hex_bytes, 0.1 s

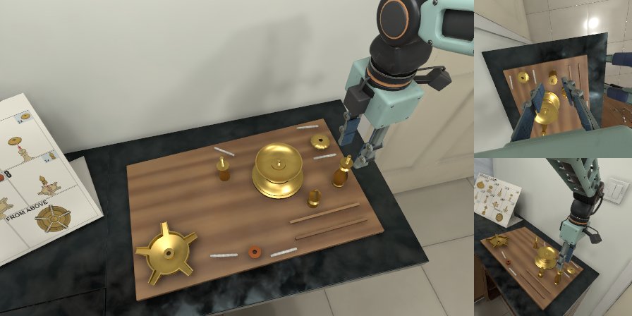R 201 504 349, 0 100 1, 33 1 -94, 45. Base. Camera 657, -4 83 55, 100 5 0

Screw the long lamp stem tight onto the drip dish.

7F47FE83F800800800ACB800800800
